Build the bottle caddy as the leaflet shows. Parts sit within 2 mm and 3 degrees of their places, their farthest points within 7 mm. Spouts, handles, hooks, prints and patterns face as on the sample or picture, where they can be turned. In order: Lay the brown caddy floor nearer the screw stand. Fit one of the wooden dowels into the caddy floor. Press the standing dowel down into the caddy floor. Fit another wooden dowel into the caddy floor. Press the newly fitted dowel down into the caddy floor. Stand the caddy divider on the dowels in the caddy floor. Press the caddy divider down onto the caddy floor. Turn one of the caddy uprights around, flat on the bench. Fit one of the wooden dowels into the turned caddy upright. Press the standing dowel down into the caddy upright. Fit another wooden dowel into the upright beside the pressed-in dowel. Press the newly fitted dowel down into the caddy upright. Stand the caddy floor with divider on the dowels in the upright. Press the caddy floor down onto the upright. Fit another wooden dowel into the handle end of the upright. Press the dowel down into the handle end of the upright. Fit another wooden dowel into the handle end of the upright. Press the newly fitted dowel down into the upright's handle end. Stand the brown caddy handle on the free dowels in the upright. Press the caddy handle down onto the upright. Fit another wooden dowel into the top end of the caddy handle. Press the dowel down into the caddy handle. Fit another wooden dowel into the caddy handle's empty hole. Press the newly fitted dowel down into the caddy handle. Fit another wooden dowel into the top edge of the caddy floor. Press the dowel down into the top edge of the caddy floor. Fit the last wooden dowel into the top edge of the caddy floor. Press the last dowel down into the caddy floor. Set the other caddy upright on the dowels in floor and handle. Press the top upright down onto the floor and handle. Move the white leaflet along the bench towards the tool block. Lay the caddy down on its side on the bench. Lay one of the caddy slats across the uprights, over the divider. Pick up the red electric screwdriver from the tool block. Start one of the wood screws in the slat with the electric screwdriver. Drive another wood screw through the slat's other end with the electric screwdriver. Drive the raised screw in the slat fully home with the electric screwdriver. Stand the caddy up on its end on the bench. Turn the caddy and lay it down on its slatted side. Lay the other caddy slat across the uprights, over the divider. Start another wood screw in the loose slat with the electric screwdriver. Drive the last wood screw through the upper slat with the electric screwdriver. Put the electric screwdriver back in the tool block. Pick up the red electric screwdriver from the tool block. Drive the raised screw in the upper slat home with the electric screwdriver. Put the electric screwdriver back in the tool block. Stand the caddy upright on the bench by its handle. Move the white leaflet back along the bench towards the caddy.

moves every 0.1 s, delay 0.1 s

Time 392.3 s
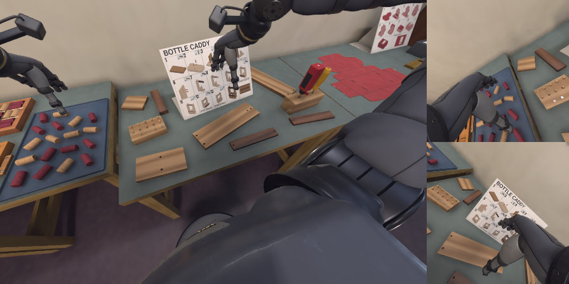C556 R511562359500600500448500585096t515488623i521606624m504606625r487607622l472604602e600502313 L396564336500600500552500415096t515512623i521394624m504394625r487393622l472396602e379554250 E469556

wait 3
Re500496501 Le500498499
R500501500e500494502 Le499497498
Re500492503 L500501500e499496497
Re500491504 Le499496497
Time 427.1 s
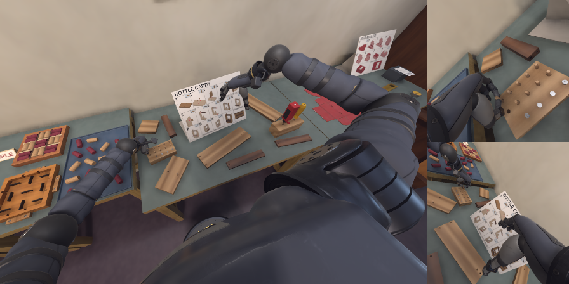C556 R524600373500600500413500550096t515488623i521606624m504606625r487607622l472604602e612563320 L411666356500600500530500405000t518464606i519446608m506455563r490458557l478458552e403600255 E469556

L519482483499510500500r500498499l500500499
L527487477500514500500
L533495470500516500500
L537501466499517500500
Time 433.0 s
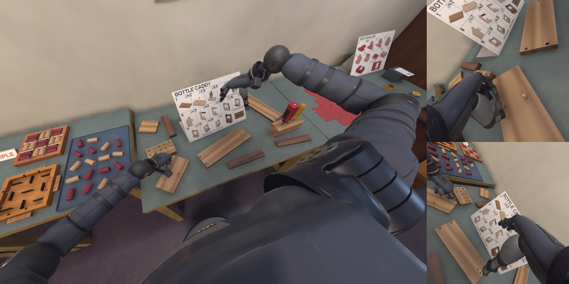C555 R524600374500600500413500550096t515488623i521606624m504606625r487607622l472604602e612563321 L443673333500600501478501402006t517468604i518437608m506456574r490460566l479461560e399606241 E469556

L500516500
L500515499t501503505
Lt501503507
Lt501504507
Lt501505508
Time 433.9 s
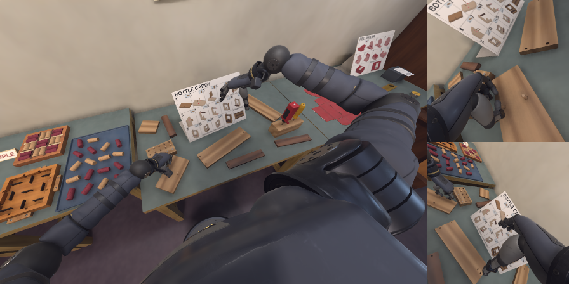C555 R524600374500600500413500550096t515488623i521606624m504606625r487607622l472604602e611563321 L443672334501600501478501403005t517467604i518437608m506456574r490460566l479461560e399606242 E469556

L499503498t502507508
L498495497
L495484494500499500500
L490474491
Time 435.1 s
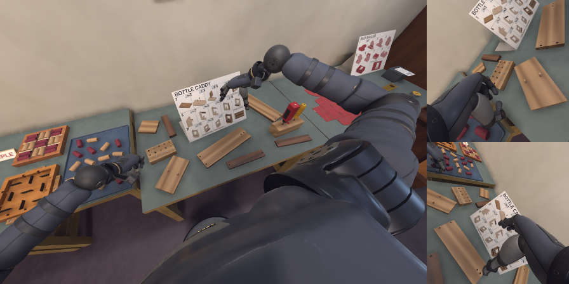C556 R524600373500600500413500550096t515488623i521606624m504606625r487607622l472604602e612563320 L418644313500600500488500401007t518468606i518437608m506456574r490460566l479461560e379588218 E469556

L466471476500497500500
L466471475499497499500
L467471475499496499500
L467470475500496500500
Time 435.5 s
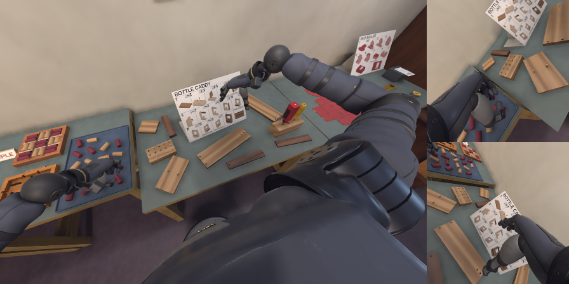C556 R524600373500600500413500550096t515488623i521606624m504606625r487607622l472604602e612563320 L404631303501600500493500400007t518468606i518437608m506456574r490460566l479461560e374576203 E469556

L467470475500497500500
L467470476499497500500
L467470476499496500500
L467471476500496500500
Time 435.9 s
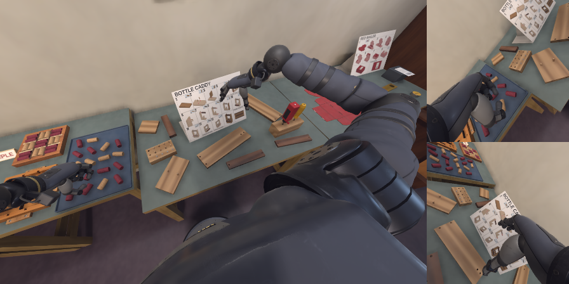C556 R524600373500600500413500550096t515488623i521606624m504606625r487607622l472604602e612563320 L390618292500600500498500400007t518468606i518437608m506456574r490460566l479461560e373564190 E469556

L467471476500497500500
L467471476500497500500
L470473478500497500500
L476478482500497500500
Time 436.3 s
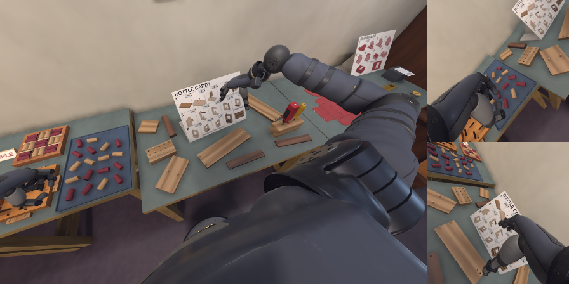C556 R524600373500600500413500550096t515488623i521606624m504606625r487607622l472604602e612563320 L376606282500600500503500400007t518468606i518437608m506456574r490460566l479461560e376554178 E469556

L483485488
L489491492499499500500
hold
hold
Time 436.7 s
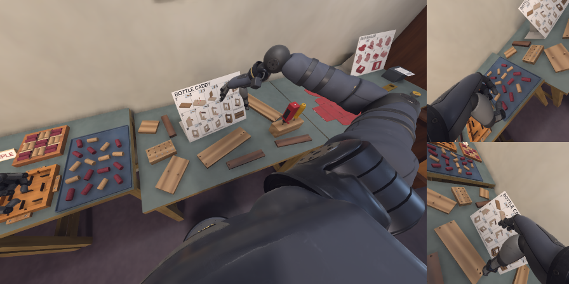C556 R524600373500600500413500550096t515488623i521606624m504606625r487607622l472604602e612563320 L371601278500600500505500400007t518468606i518437608m506456574r490460566l479461560e377551175 E469556

L500500500
hold
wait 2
R500499500e500503500 Le500504500
Re500508501 L500499500e500509500
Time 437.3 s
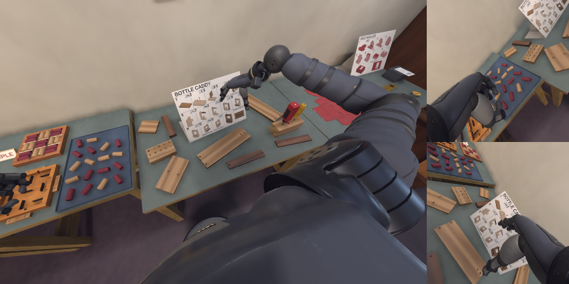C556 R524600373500600500413500550096t515488623i521606624m504606625r487607622l472604602e612563320 L370601278500600500505500400007t518468606i518437608m506456574r490460566l479461560e377551175 E469556

Re499513502 Le500513500
Re498516502 Le500515501
Re498517503 Le499516501
Re497518503 Le499517501
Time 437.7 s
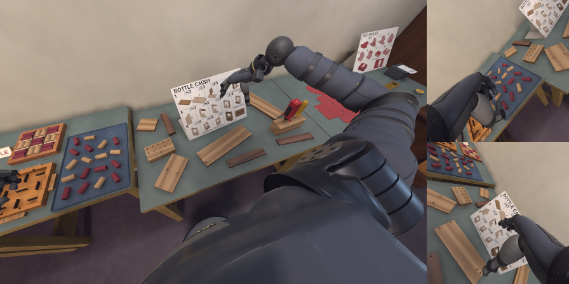C556 R524593373500600500413500550096t515488623i521606624m504606625r487607622l472604602e611563321 L371594278500600500505500400007t518468606i518437608m506456574r490460566l479461560e377551175 E469556

Re497519504 Le499517502
Re496519504 Le499517502
Re496518504 L500500501e498517502
R500500500e497517505 Le498515502
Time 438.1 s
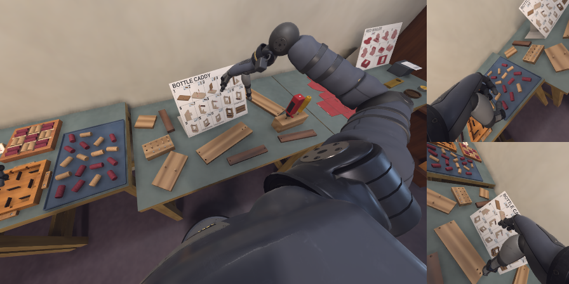C556 R524586373500600500413500550096t515488623i521606624m504606625r487607622l472604602e610563323 L371587278500600500505500400007t518468606i518437608m506456574r490460566l479461560e377551176 E469556

Re496519505 Le499516503
Re496517505 L500499500e499515502
R500500500 Le499509502
hold
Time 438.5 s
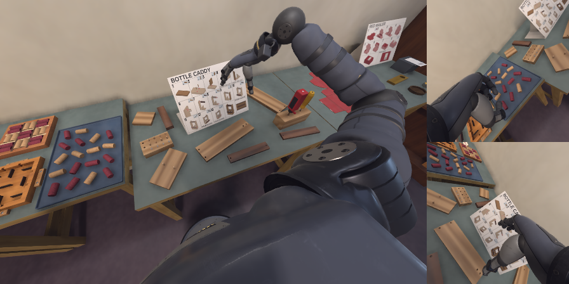C556 R524580373500600500413500550096t515488623i521606624m504606625r487607622l472604602e608563325 L371581278500600500505500400007t518468606i518437608m506456574r490460566l479461560e376550177 E469556

hold
hold
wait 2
B500500494
B500500483
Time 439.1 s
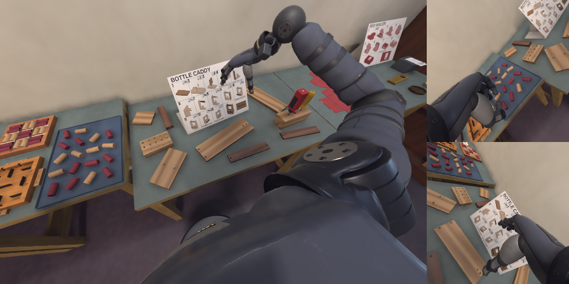C556 R524580373500600500413500550096t515488623i521606624m504606625r487607622l472604602e608563325 L371581278500600500505500400007t518468606i518437608m506456574r490460566l479461560e377550177 E469556

B500500468
R502500500 L501500501 B500500455
L502500502 B500500444
R502501500 B500500435
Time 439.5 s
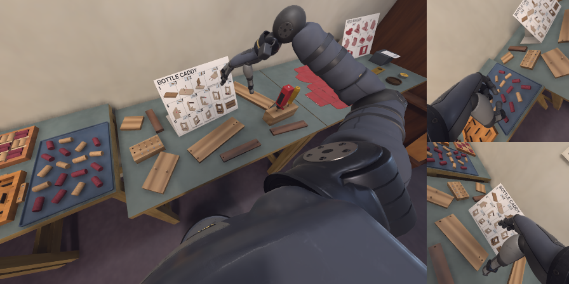C556 R524580373500600500413500550096t515488623i521606624m504606625r487607622l472604602e608563325 L371581278500600500505500400007t518468606i518437608m506456574r490460566l479461560e376550177 E469556

B500500429
R501500500 B500500425
B500500423
R501500500 B500500424
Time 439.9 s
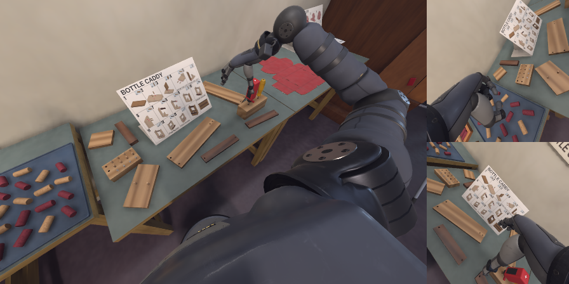C556 R525580373500600500413500550096t515488623i521606624m504606625r487607622l472604602e609563324 L371581279500600500505500400007t518468606i518437608m506456574r490460566l479461560e376550177 E469556

B500500428
L500500500 B500500435
B500500443
B500500453
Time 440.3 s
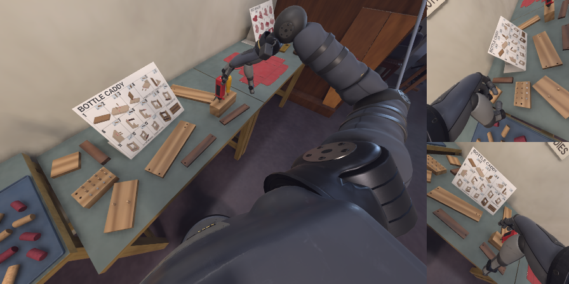C556 R525580373500600500413500550096t515488623i521606624m504606625r487607622l472604602e608562324 L371581279500600500505500400007t518468606i518437608m506456574r490460566l479461560e376550177 E469556

R499500499 L499500499 B500500465
R498500499 B500500479
L499500498 B501500492
R498499500 B510500499
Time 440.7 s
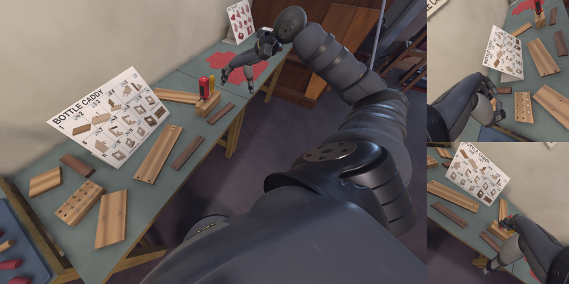C556 R524580373500600500413500550096t515488623i521606624m504606625r487607622l472604602e608563324 L371581278500600500505500400007t518468606i518437608m506456574r490460566l479461560e376550177 E469556

B524500501
B539500501
B550500501
B556500501
